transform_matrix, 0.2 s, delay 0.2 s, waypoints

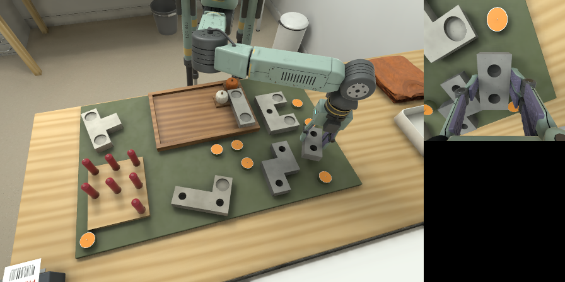R 692 316 80, 0 0 -100, 20 98 0, 52. Base. Camera 1104 -6 701, -53 0 -85, -4 100 3
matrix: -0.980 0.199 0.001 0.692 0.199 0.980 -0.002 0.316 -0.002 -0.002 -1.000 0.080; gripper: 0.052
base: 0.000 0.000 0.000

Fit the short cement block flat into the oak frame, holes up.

matrix: -0.859 0.512 0.001 0.684 0.512 0.859 -0.001 0.180 -0.002 0.000 -1.000 0.109; gripper: 0.041
base: -0.001 0.000 0.000
